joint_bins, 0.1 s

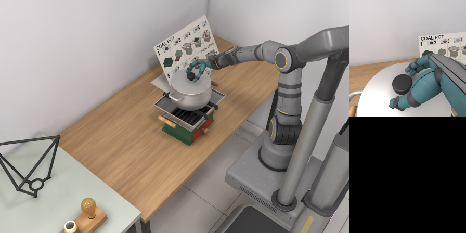R joints 53 18 33 112 65 26 -33, 549 -64 329, 27 67 -69, 88 -46 -9, 61, tips 12 3 105, 18 76 106, 3 77 105. Torso joints 576. Base. Camera -235 952 1396, 46 -52 -72, -76 -65 0

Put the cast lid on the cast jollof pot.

133 114 127 134 129 138 132 231 128 128 128 128 128 128 128 128 128 128 128 128 128
